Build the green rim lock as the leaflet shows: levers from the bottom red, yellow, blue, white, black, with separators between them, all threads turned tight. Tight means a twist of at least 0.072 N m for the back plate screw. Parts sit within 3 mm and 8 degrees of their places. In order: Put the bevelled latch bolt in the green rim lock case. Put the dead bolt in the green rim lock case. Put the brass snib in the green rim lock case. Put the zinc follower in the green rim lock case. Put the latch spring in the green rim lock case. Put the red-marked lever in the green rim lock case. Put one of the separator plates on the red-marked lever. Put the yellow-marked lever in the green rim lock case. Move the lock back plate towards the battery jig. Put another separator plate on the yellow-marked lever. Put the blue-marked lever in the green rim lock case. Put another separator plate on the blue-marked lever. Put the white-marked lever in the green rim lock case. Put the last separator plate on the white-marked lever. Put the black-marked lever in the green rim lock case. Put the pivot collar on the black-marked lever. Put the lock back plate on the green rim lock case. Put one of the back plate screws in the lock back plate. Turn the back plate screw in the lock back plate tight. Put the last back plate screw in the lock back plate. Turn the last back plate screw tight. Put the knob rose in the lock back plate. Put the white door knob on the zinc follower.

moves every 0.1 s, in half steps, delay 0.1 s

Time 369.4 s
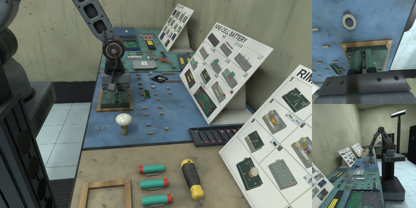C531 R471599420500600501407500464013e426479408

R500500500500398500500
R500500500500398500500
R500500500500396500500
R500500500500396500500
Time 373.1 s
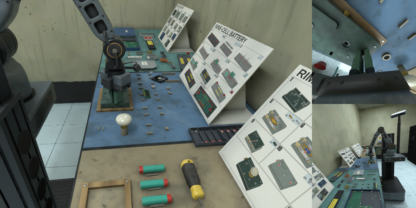C531 R471599420500600500579500439008e426479409

R500500500500602500500
R500500500500602500500
R500500500500604500500
R500500500500604500500
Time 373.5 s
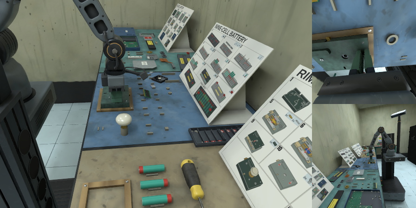C531 R471599420499600500513500401008e426479409

R500500500500604500500
R500500500500604500500
R500500500500604500500
R500500500500604500500
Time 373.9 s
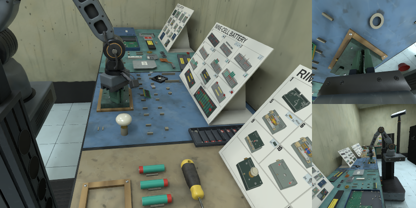C531 R471599420499600500438500422008e426479408

R500500500500602500500
R500500500500604500500
R500500500500602500500
R501500502500604500500
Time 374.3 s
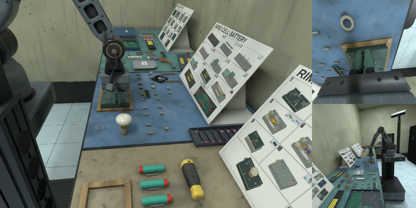C531 R471599420500600501401500490008e426479408

R501500502500604500500
R501500502500602500500
R500500500500602500500
R500500500500580500500
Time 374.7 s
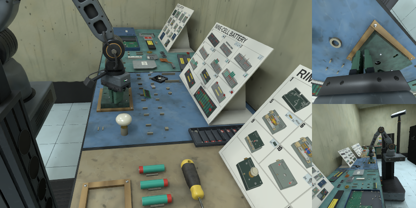C531 R471599420500600501423500564008e426479408

R500500500500538500500
hold
hold
hold
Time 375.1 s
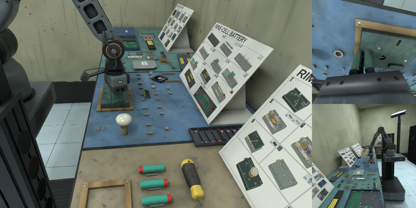C531 R471599420500600501451500587008e426479408

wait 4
R501502502500500500510
R501502502500500500505
hold
hold
hold
R500500500
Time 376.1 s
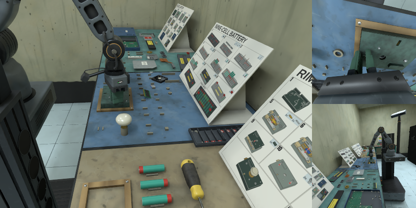C531 R471600420500600500451500587013e426479409

R500498500500476500500
R500500500500434500500
R500500500500406500500
R500500500500398500500
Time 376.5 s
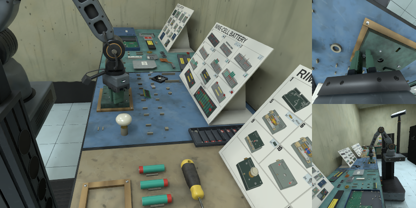C531 R471600420500600501425500566013e426479409

R500500500500398500500
R500500500500398500500
R500500500500396500500
R500500500500398500500
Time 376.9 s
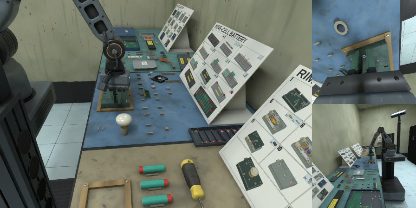C531 R471599420500600500400500493013e426479409

R500500500500398500500
R500500500500398500500
R500500500500396500500
R500500500500396500500
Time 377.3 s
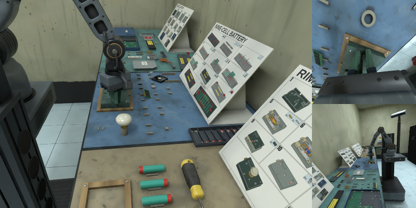C531 R471600420500600500435500424013e426479409

R500500500500398500500
R500500500500398500500
R500500500500396500500
R500500500500398500500
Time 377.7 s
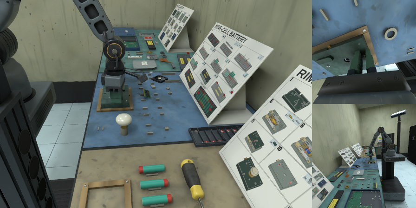C531 R471600420500600500509500400013e426479409

R500500500500398500500
R500500500500396500500
R500500500498396501500
R500500500498398501500
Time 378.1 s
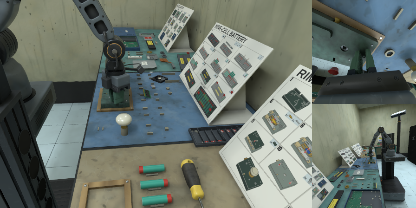C531 R471600420500600500578500437013e426479409

R500500500500398500500
R500498500500396500500
R500498500500396500500
R500500500500398500500
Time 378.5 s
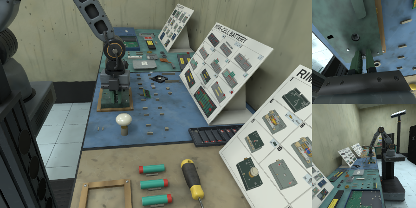C531 R471599420500600499599500511013e426479409

R500500500500396500500
R500500500500398500500
R500500500500420500500
R499502498500462500500
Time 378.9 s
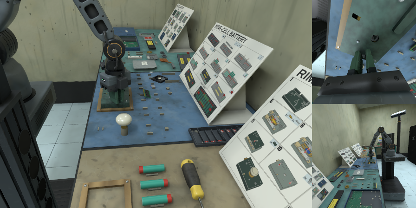C531 R471599420501600499564500577013e426479409

hold
hold
hold
R500500500500502500487
hold
